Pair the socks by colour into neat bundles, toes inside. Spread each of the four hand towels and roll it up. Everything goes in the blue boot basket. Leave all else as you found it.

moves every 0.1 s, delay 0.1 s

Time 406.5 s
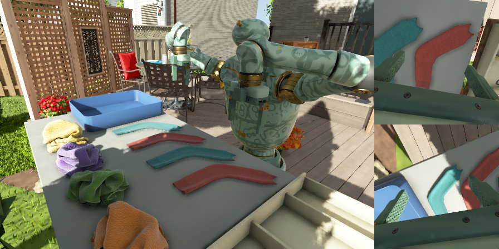C523 R495555509500600500550500413110e483514579 L545566403500600499550499413110e616523388

hold
B501504502
B505513507
R501499498 L501500499 B509524513
B513535519
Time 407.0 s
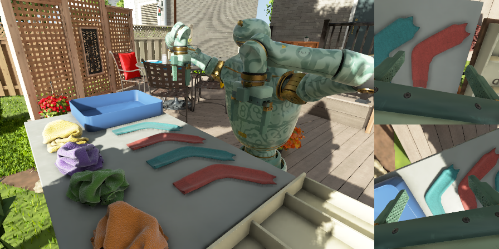C523 R496555501500600499552500415110e483514570 L548566396500600499552499415110e620523382

B516543523
L501500499 B517547525
B517548525
B516545524
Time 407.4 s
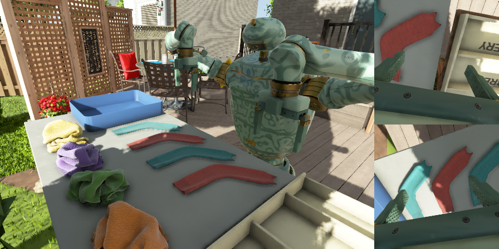C523 R503555471500600500558500419110e485514540 L563566370500600499558499419110e635523362

B514540522
B511530517
B507519510
R499500504
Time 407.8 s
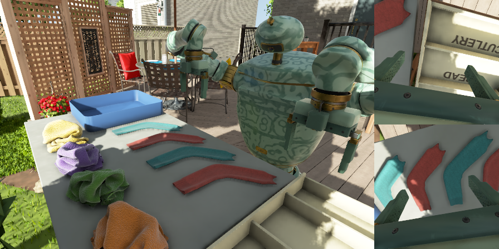C523 R508555451500600500562500422110e487514519 L574567354500600500562500422110e646523349

hold
hold
hold
hold
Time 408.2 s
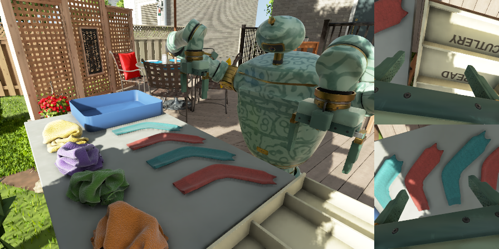C523 R508555451500600500562500422110e487514519 L574566354500600499562499422110e646523349

hold
hold
hold
hold
R499506492500507500494 L498502507500498500494
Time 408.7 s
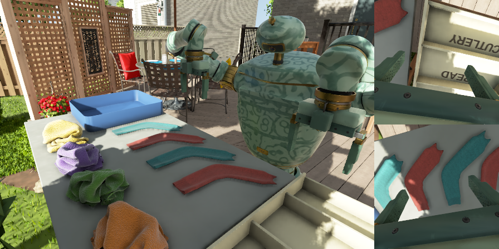C523 R508555451500600500562500422110e487514519 L574566354500600499562499422110e646523349

R497512483500514500489 L496505513500495500489
R496514479500516500500 L496507515500494500500
R497513480500516500494 L496506515500494500494
R498513480500516501500 L496506516500495500500
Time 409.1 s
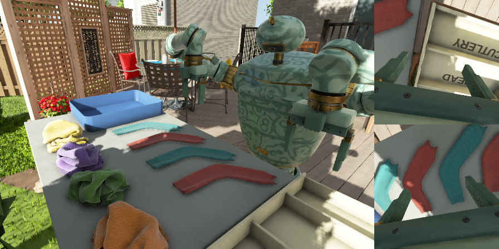C523 R507560444500600500545500411093e486517511 L572569359500600499568499426093e644522349

R497513480499516501495 L495506516500495500495
R497514480499516500500 L495506515501494500500
R497514481500516500494 L496506515501494500494
R497513481500516500500 L496506515500495501500
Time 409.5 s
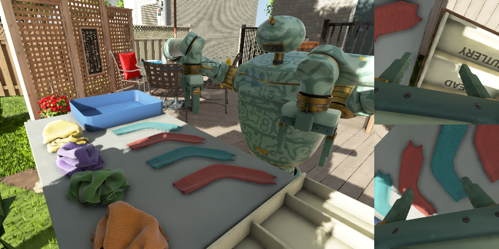C523 R506566435500600500522500402082e486520503 L570572366501600500574499433082e641521349

R496513480499516500495 L496506515500495501495
R496514480499516501500 L495506516501494500500
R497514480500516501494 L495507516501495500494
R497513480500517500500 L496506515500495500500
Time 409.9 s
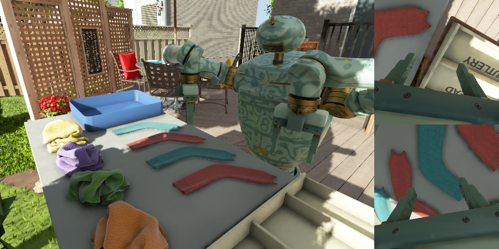C523 R504572426500600501497501400071e486524494 L567575373500600500579500439071e637519349

R497513480499516500495 L496506515500494500495
R497513480499516501500 L496506515500494500500
R497514480499516501494 L495506515500495500494
R497513480499516500500 L496506515500495501500
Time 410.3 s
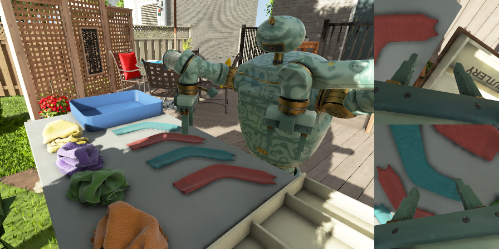C523 R502578417500600501472501404060e488528486 L565578379501600499584499446060e632517350

R497514480500516500495 L496507515501494501495
R499516476500515501500 L497513513501494500500
R501519471499514501495 L498520510500494500495
R502521469499514500500 L498523509500494500500
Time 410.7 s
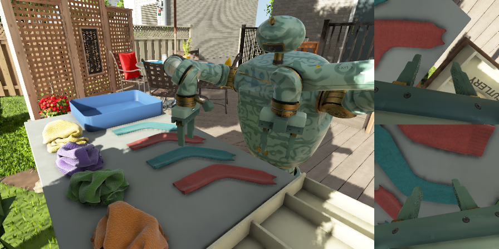C523 R501585406500600501450501414050e491534476 L564583385500600500589500454050e627517350

R502521470499514500495 L498523509500494500495
R502521470500514501500 L499523509500494501500
R502520469500514501495 L499522509500494501495
R503520469499514501500 L499523509500494500500
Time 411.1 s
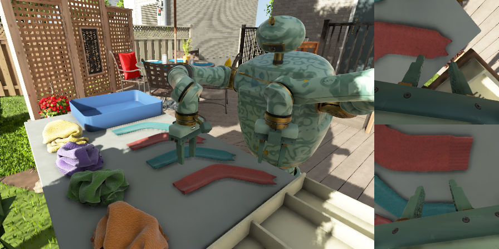C523 R502595393500600501432501427040e500540463 L563594389500600500593500462040e621521350

R502519472499512501500 L498521508500494500500
R501512482499507501500 L499512506
L500503502
hold
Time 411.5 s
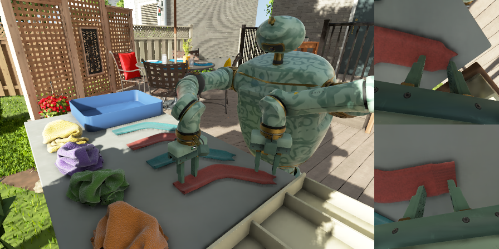C523 R503601383500600501422501438040e508545455 L562601391500600500595500468040e617523349

R500499501499500500500
hold
hold
hold
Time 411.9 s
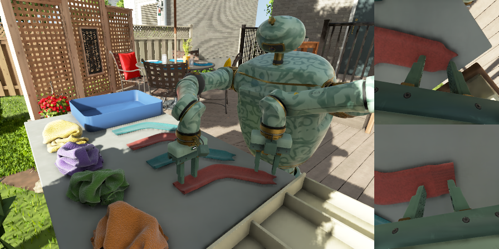C523 R503601383500600500422500438040e507545455 L562601392500600500595500468040e617523349

R500499500
L501499500
hold
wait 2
R501503500 L498503501500499500500
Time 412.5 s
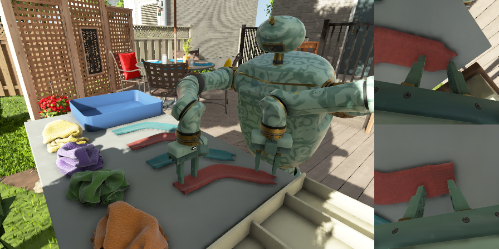C523 R503601383500600500422500438040e508545455 L562601391500600500595500468040e618523349

R502507500 L496507502
R502509501 L496509502
R502507501 L496508502
R502504500
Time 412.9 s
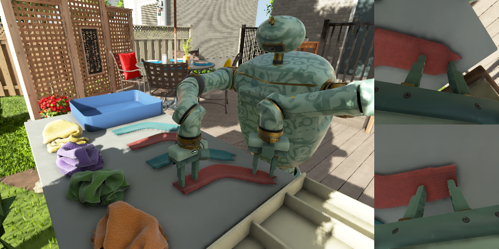C523 R503605383500600500422500438040e507547455 L560605392500600500595500469040e614524349

R501501500 L500501501
hold
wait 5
R501498501
hold
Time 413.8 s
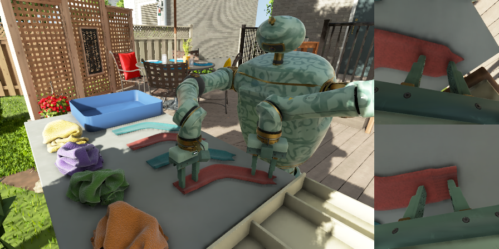C523 R503605383500600500422500438040e507547455 L560605392500600500595500469040e614525349

hold
R500500500
hold
R501501500 L500501500
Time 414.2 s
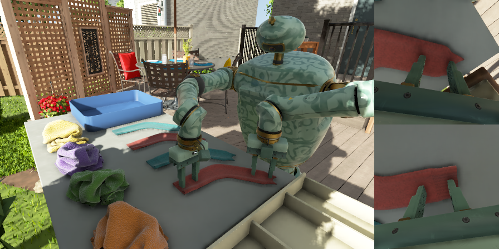C523 R503605383500600500422500438040e507547455 L560605392500600500595500469040e614525349

R501502501
R500502501 L501502501
R500502500 L501502501
R501502500
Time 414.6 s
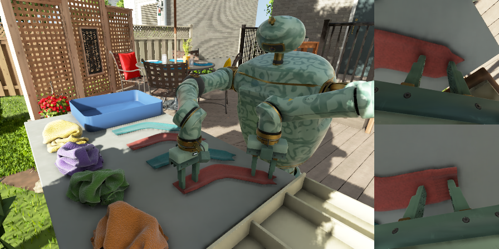C523 R503606383500600500422500438040e508548455 L560606392500600500595500469040e614525349

L500501500
R500502501 L500502500
L500502500
hold
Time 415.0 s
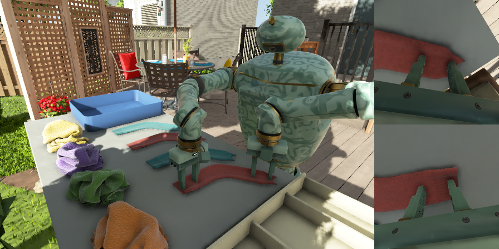C523 R503606383500600500422500437040e507548455 L560607392500600500595500469040e614526349

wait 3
L500501500
hold
hold
L500501500
L500502500
hold
hold
R501502501501500500494 L500501500500500500494
R502502501 L499502501
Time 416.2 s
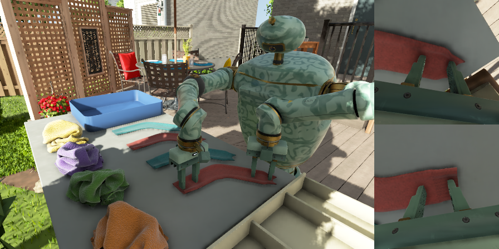C523 R504606383500600500422500437036e508548455 L560607392500600500595500469034e614526349

R502502502500500500493 L498502501500500500496
R502502502 L497501501
R502502502500500500495 L497502501500500500495
R503502502 L498502501
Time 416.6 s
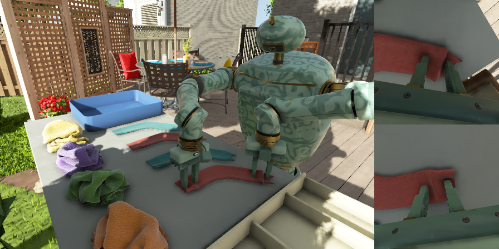C523 R504606383500600500422499437025e507547456 L559607393500600500595500469025e612526349

R503502502501500500495 L498502501500500499495
R502501503 L497502501
R502502503500500499495 L498501501500500500495
R502502502 L498502501
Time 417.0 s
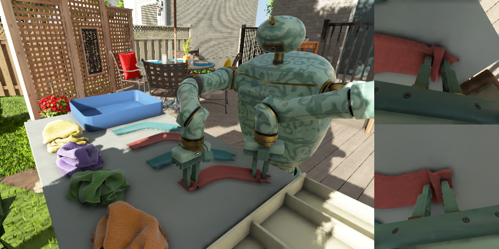C523 R505606384500600500422500437015e506547457 L558607393500600500595500469015e611526350

R503502502500500500495 L498502501500500500495
R503502502 L498501501
R502502502501500500497 L498502501500500500497
R502502503 L497502501
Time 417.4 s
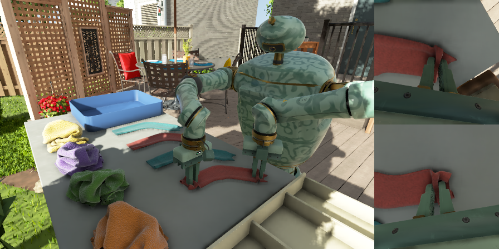C523 R506606385500600500422500437006e505547457 L557607394500600500595500469005e610526350

R502502502500501500497 L498502500500500500497
L499502500
hold
L500501500
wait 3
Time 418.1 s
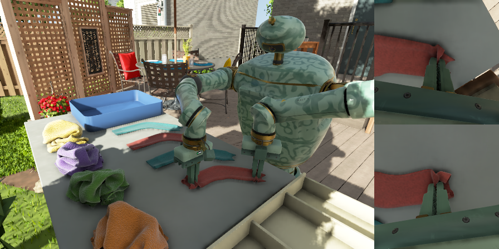C523 R507606385500600500422499438003e505547457 L556607394500600500595500469003e610526350

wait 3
R500495502 L499494501
R499487503 L498487502
R498482503 L498483503
R498481504 L498482504
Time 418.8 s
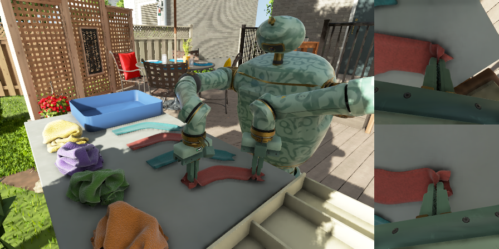C523 R506602386500600500422500438003e504544458 L556603394500600500595500469003e610523351

R494481508 L494481508
R489480514 L489480513
R487479517 L487479516
R487479517 L487479517
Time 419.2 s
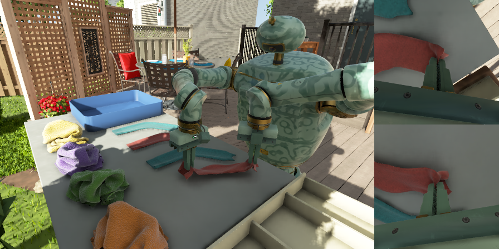C523 R502593391499600500422499438003e500539464 L552594399500600500595500469003e606517355

R488479516 L488479516
R487480517 L487481517
R484488522501500499500 L484488522
R481496526 L481496527
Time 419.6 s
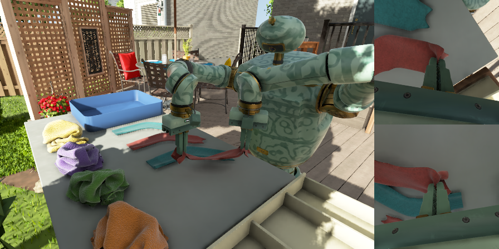C523 R496585399500600500422500438003e494534471 L545586407500600500595500469003e599511362

R479500528 L479500529
R479500529500499500500 L479499530501499500500
R480499529 L479499530
R479499528 L479500529
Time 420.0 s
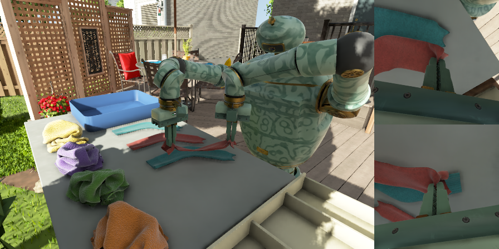C523 R486585411500600500422500437003e487533484 L536586421501600500595499470003e587509372

R479500528 L478499529
R480500528 L479499529
R480499528 L479500529500499501500
R480499528501500500500 L479500529
